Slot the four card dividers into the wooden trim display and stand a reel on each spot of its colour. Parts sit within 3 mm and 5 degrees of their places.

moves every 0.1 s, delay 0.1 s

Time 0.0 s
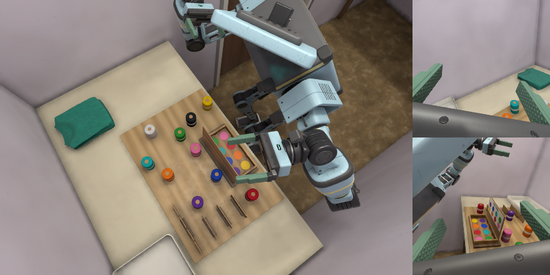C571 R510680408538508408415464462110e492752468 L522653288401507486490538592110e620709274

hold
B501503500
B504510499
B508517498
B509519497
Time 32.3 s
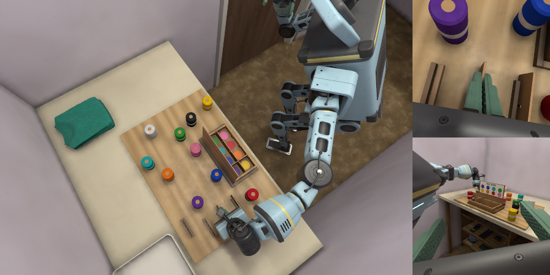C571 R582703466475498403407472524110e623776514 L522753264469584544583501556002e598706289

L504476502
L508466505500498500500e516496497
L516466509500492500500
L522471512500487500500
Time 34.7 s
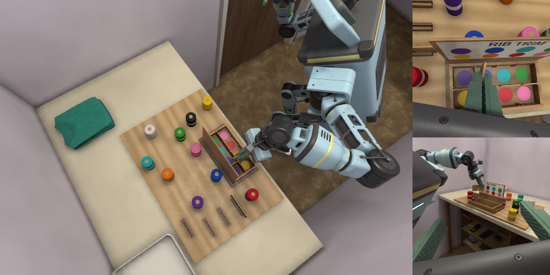C571 R582703465475498403407472524110e623776514 L535727312450584479462500592002e630683291

L482517517500486500500
L486520512501490500500
L492517507501495500500
L497512503
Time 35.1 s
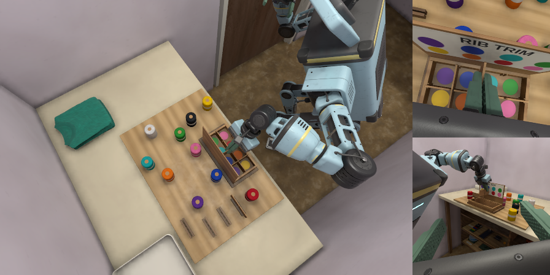C571 R582703466475498403407472524110e623776515 L528735319455584471445500584002e615684290

L500506501
hold
hold
hold
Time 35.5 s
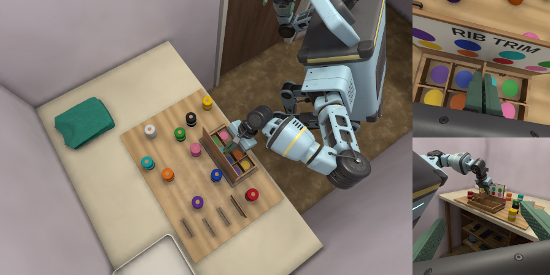C571 R582703466475498403407472524110e623776515 L527737319455584471445500583002e615684290

L499504500
L499509500499500501500
L500512500
L501513500
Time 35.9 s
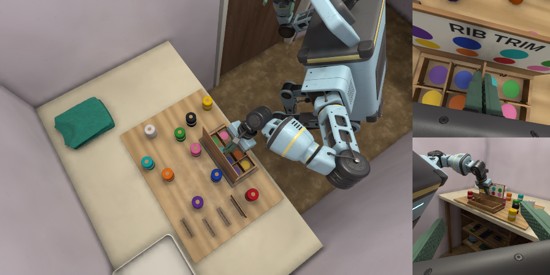C571 R582703466475498403407472524110e623776515 L527741319455584470445500584002e614685290

L500513500
L500513500
L500514501
L500515500
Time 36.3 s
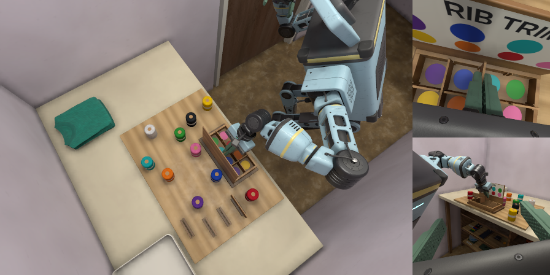C571 R582703466475498403407472524110e623776515 L527746319455584470445500583002e613685290

L500514500
L500512500
L500510500
L499508500
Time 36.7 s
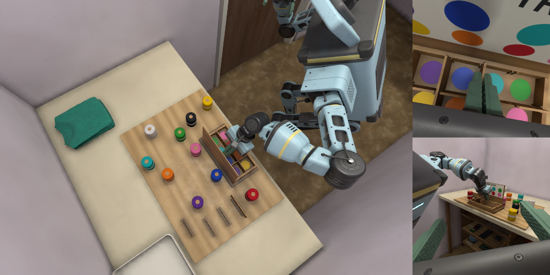C571 R582703466475498403407472524110e623776515 L527751319455584470445500584002e612686290

L499505500
L500503500
hold
hold
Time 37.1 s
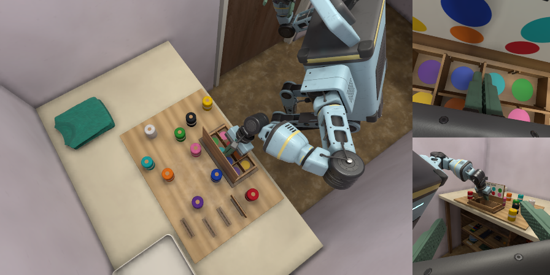C571 R582703466475498403407472524110e623776515 L527752319455584470445500584002e611686290

hold
L500500500
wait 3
L500500500500500500524
hold
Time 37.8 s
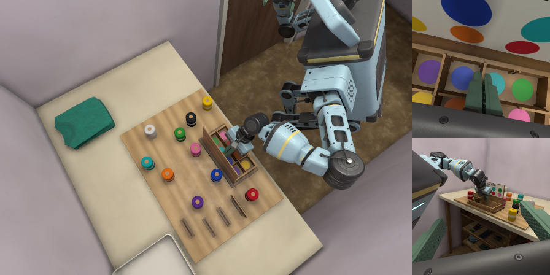C571 R582703466475498403407472524110e623776515 L527752319455584470445500584002e612686290

hold
hold
hold
hold
L500498500
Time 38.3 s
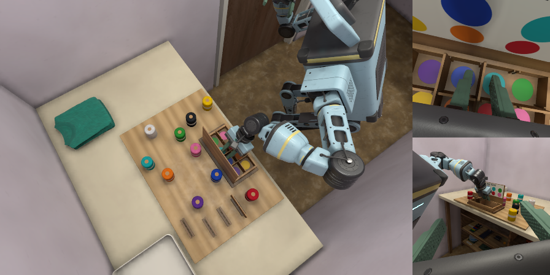C571 R582703466475498403407472524110e623776515 L527752319455584470445500584026e612686290

L499493499
L500485499
L504473497500499500500
L508466494500502500500
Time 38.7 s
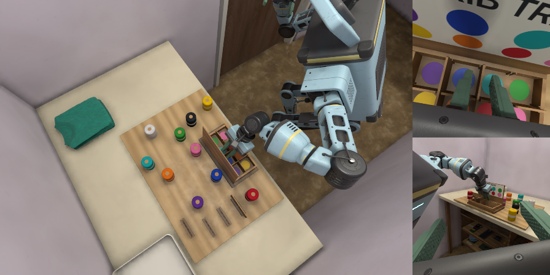C571 R582703466475498403407472524110e623776515 L528745318455584470445500583026e614684290

L514469488500507500500
L518476484500512500500
L517484484500516499500
L515489485500517499500e539504504
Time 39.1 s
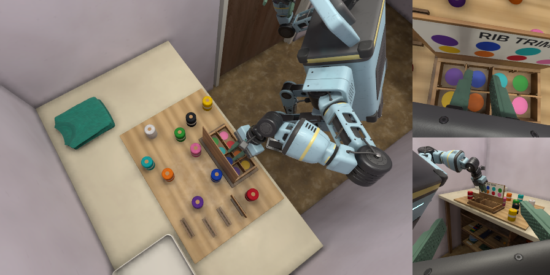C571 R582703466475498403407471524110e623776514 L535734313451584478459501591026e632679292

L513492486500518499500
L513493485500518499500
L513493484500518500500
L512493483500518500500
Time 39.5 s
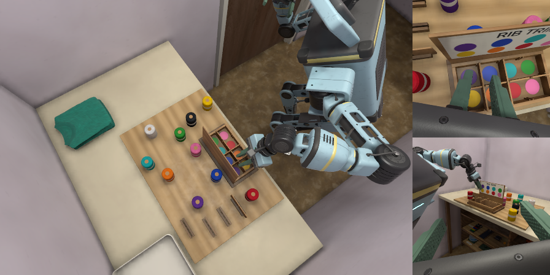C571 R582703466475498403407472524110e623776515 L541730306447584492485500599026e646684294

L511494482500518499500
L509495481499518499500
L506496480499518499500
L504497480500518499500
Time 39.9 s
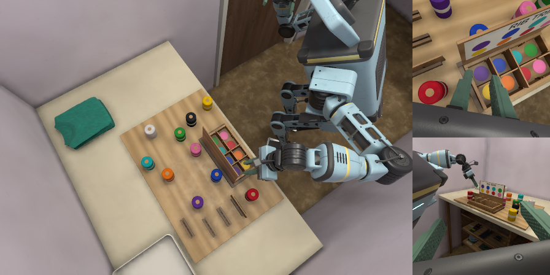C571 R582703466475498403407472524110e623776515 L545727298447585506512501599026e651691294

L501498479500518500500
L498499479499518500500
L496501479499518499500
L494503479499518499500e477512491
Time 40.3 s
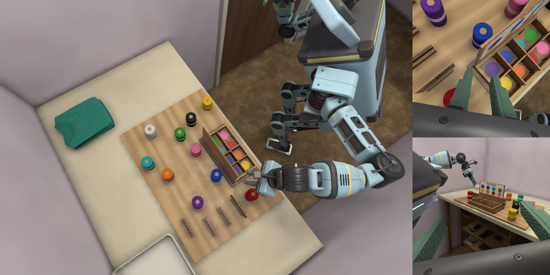C571 R582703466475498403407472524110e623776515 L544727288451585520539500592026e646696291

L492505480500518499500
L491506481500518500500
L490508482499517500500
L490509484499517499500
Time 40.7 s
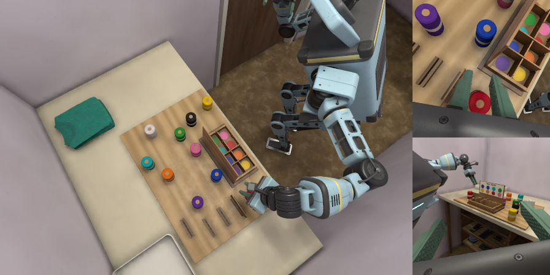C571 R582703466475498403407472524110e623776515 L541730280459585532562500578026e634700288

L490512485499518499500
L490515486499517500500
L490519488499514500500
L492519490499511500500
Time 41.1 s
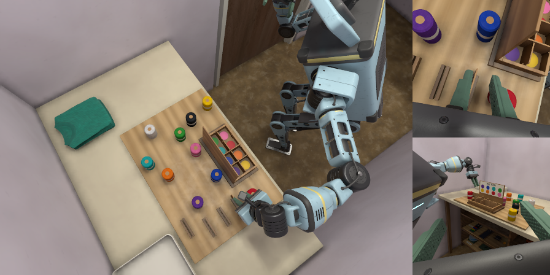C571 R582703466475498403407472524110e623776515 L536736273469586541580500560026e621702286

L496515494
L499510498500502500500
hold
hold
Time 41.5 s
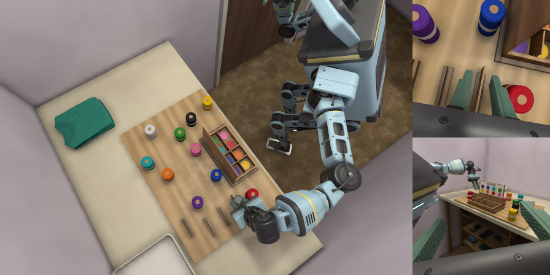C571 R582703466475498403407472524110e623776515 L535741272471586543583500555026e618703286

hold
L500504500
L501509501
L502515504e505506499
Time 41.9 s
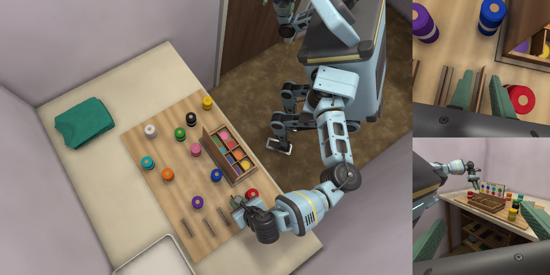C571 R582703466475498403407472524110e623776515 L535743272471586542583500556026e619704286

L503520505
L502520503
L501518501
L500513500
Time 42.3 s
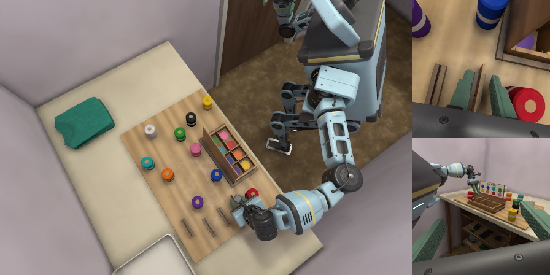C571 R582703466475498403407472524110e623776514 L536751273471586542583500556026e621706286

L500508500
L500504500
hold
hold
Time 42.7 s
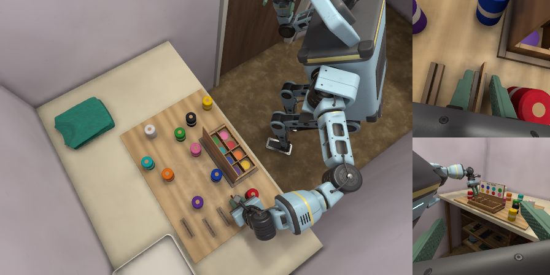C571 R582703466475498403407472524110e623776514 L536754273471586542583500556026e621706286

L500500500500500500474
hold
hold
hold
L500499500
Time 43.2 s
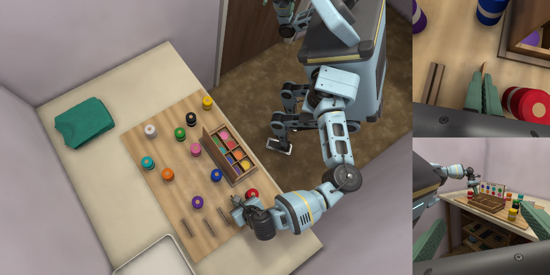C571 R582703466475498403407472524110e623776514 L536754273471586543583500556003e621706286

L500494500
L500486500
L502474501500499500500
L505464503500497500500e506494500
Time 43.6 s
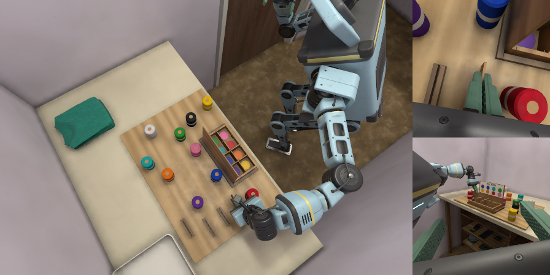C571 R582703465475498403407472524110e623776514 L536747274471586542583500556002e621704286

L510462507500492500500e517494501
L514466511500487500500e527492502
L515473514500484500500e530491503
L514479516500483500500e532492505
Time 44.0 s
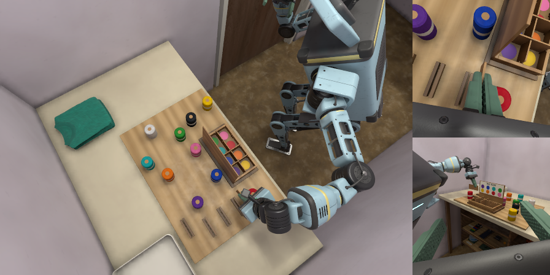C571 R582703466475498403407472524110e623776515 L542732278464586536571501570002e632701287

L513483519501483500500
L511485521501483500500
L508487524500482500500
L505490526500482500500
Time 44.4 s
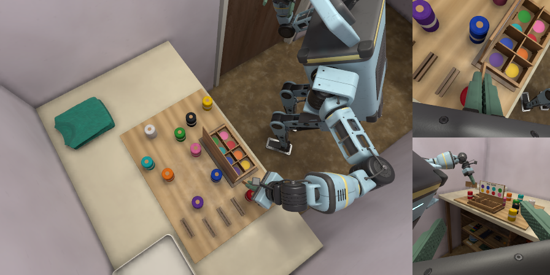C571 R582703465475498403407472524110e623776515 L546725287456586525550501587002e644697291

L501492527501482500500
L497494527501482501500e509488506
L493497527500483501500e503487504
L489499527500483500500e495491500
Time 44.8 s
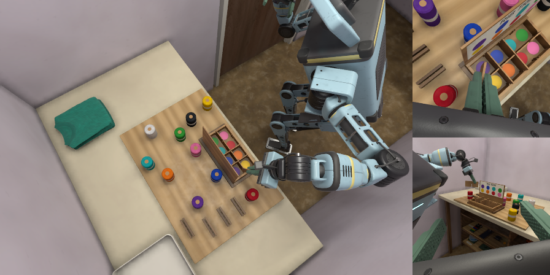C571 R582703465475498403407472524110e623776515 L545723300450586512525501597002e649690293

L486500526501482500500e487494497
L484501524501482500500e483489498
L483502523500482500500e479483499
L483503522500482500500e474482499
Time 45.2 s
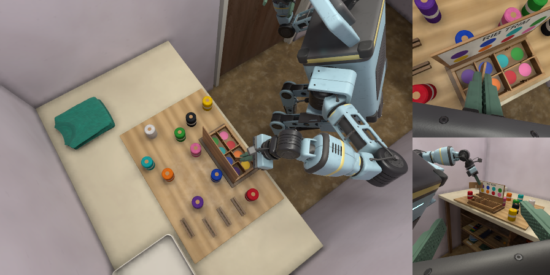C571 R582703465475498403407472524110e623776515 L538723310449586498498501600002e641685293

L482504522501482501500
L481506521501482501500
L481507521500482500500
L481508520500482500500
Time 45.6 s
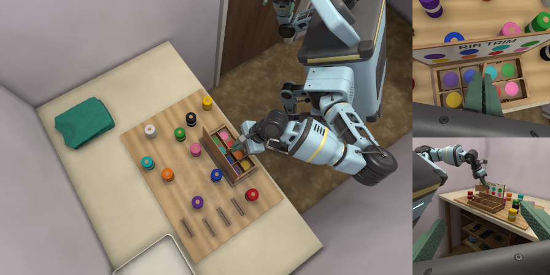C571 R582703465475498403407472524110e623776514 L530726320451586485471501596002e626679292

L481511520500482500500
L481514519501482500500e449511501
L482517516501486500500e454518501
L485520513500491501500
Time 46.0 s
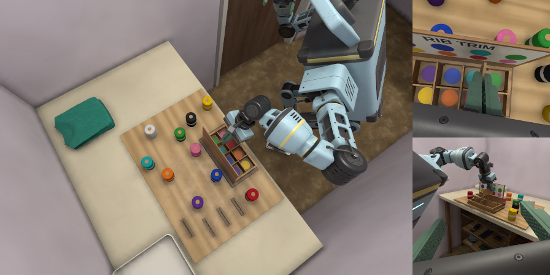C571 R582703466475498403407472524110e623776515 L522732328457586474448500586002e604682292

L492517508500495501500
L497511503500498500500
L500505501
hold
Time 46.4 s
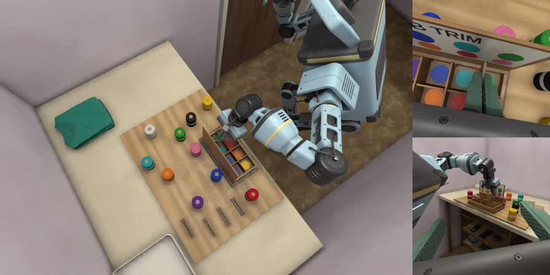C571 R582703466475498403407472524110e623776515 L520738330458586471444500583002e599686292

L500500500
hold
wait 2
L500505500
L500509500
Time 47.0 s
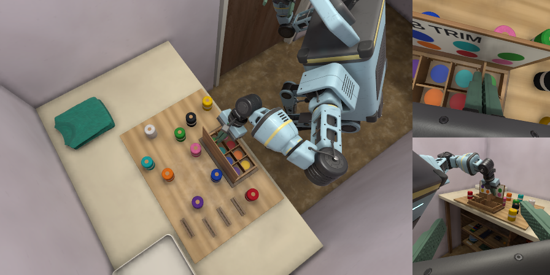C571 R582703466475498403407472524110e623776515 L520738330457586471444500583002e599686292

L500512500
L500513501
L501513501
L500513500499500501500
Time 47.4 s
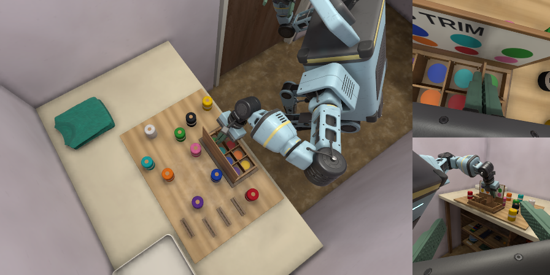C571 R582703466475498403407472524110e623776515 L520743330458586471444500583002e598687292

L500514500
L500514500500500500500
L500513499
L500513499
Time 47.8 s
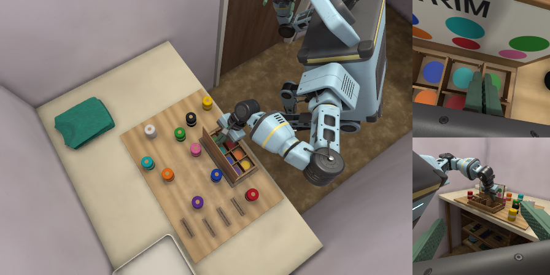C571 R582703466475498403407472524110e623776515 L520748330457585471444500583002e597687292

L500511500
L500508500
L500505500
hold
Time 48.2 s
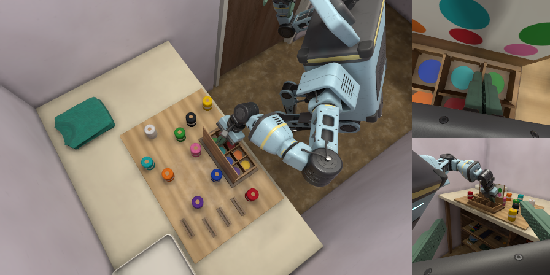C571 R582703466475498403407472524110e623776515 L520752330457585471444500583002e596688292

hold
L500500500
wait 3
L500500500500500500540
L500500500500500500540
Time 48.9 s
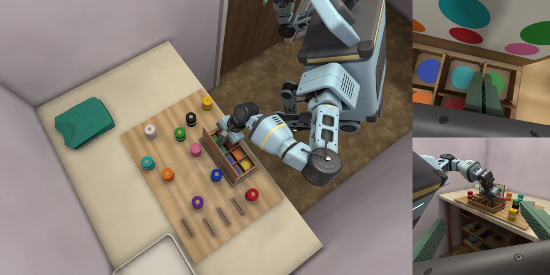C571 R582703466475498403407472524110e623776515 L520752330457586471444500583009e596688292

L500500500500500500540
L500500500500500500540
L500500500500500500527
hold
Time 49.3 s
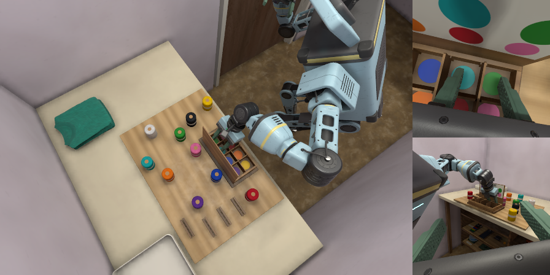C571 R582703466475498403407472524110e623776515 L520752330457586471444500583065e596688292

hold
hold
L500498500
L500492500
L500483499
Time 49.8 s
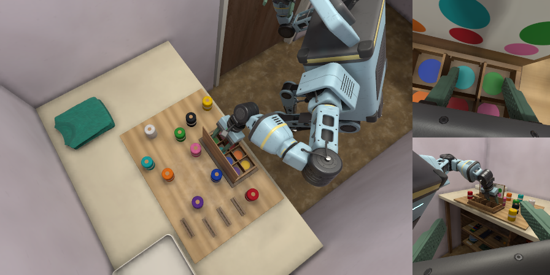C571 R582703466475498403407472524110e623776515 L520751330457586471444500583064e597688292

L502469498
L505457496
L510452492500502500500
L512451487500504500500
